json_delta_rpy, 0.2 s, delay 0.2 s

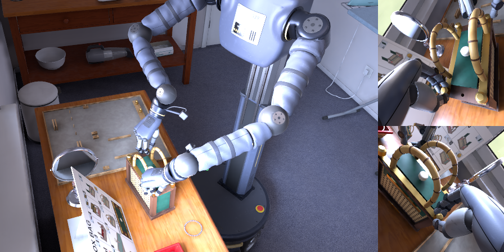R 529 -66 146, 0 0 -100, 100 7 0, 9, tips 15 36 124, 23 58 124, 6 61 125, -10 42 56, -22 42 51. L 650 95 146, 0 0 -100, -39 92 0, 8, tips 15 -35 124, 24 -59 126, 6 -57 125, -10 -43 56, -22 -42 51. Base. Camera 1247 684 1202, -58 -46 -67, -68 73 9

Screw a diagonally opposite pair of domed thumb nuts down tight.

{"right": {"position": {"x": 0.5, "y": 0.0, "z": -0.2}, "rotation": {"roll": -0.2, "pitch": -0.2, "yaw": -13.4}, "grip": 0.00, "middle": {"middle_x": -0.4, "middle_y": -1.4, "middle_z": -0.8}}, "left": {"grip": 0.00}}
